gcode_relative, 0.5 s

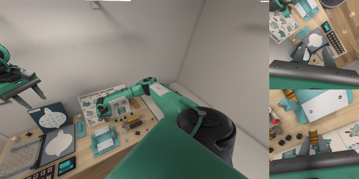R 610 -196 100, 0 0 -100, 53 85 0, 23. L 605 60 534, 0 0 -100, -44 90 0, 47. Base. Camera 119 -59 841, 54 -52 -66, -69 -73 0

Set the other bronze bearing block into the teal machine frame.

T1 G91 G1 X-33.7 Y73.0 Z62.6 A-0.3 B0.0 C6.4 S0.0
